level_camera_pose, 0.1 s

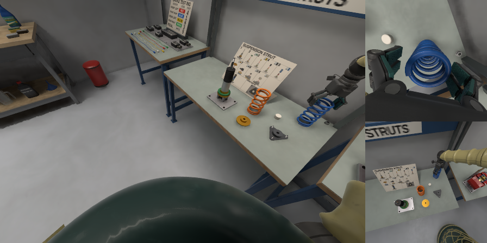R 778 509 540, 0 100 0, 97 -1 -25, 106. Base. Camera 660, 0 77 64, 100 0 0
R694627385500600500597499475106 B500500500

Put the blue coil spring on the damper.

R695627385500600500597499476070
